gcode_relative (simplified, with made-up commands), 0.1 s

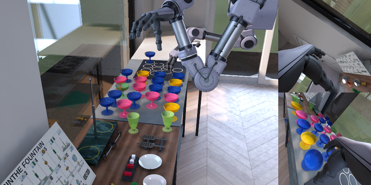R 331 -258 107, 0 0 -100, 76 65 0, 89, tips 15 -5 125, 25 99 126, 5 99 126, -11 40 66, -27 38 59. L 387 465 476, 10 58 -81, -68 -56 -48, 96, tips 15 12 123, 26 -105 124, 5 -106 125, -16 -106 122, -40 -102 103. Base. Camera 209 1433 762, 19 -88 -44, -98 -20 -1

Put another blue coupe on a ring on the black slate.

T1 G91 G1 X-3.5 Y4.9 Z-0.1 A-0.2 B0.1 C1.0 S88.7
